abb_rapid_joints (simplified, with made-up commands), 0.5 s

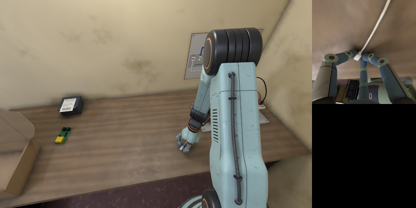R joints 37 36 126 30 25 98, 272 -179 15, -5 22 -97, -96 -27 -1, 13, tips 0 -29 147, 4 2 146, -8 3 148. Torso joints 289. Base. Head -33 45. Camera 39 165 742, 59 -39 -71, -55 -83 0
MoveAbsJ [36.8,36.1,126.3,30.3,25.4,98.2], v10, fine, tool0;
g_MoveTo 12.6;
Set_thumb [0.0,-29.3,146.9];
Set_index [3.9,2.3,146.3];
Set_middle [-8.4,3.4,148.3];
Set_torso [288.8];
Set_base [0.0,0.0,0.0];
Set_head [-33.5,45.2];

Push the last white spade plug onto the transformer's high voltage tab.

MoveAbsJ [36.6,36.6,126.1,30.4,25.5,98.3], v10, fine, tool0;
g_MoveTo 0.0;
Set_thumb [0.0,-18.3,144.4];
Set_index [-4.1,-2.0,141.1];
Set_middle [4.6,-2.9,141.1];
Set_head [-33.4,45.2];
